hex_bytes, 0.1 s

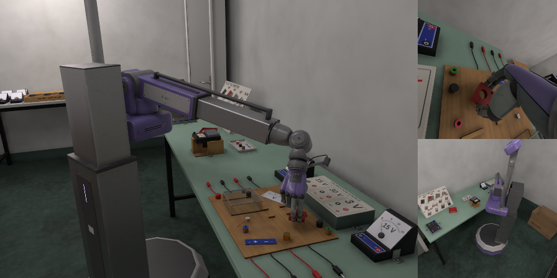R 261 557 926, 0 100 0, -37 -1 -93, 44, tips 15 16 122, 23 75 123, 6 75 123, -8 28 65, -17 31 57. Base. Camera 606, -1 31 95, 100 4 0

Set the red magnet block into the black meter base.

7B470C7A57FB7FF731AEB800800800800800800800800800800800800800800800800800800
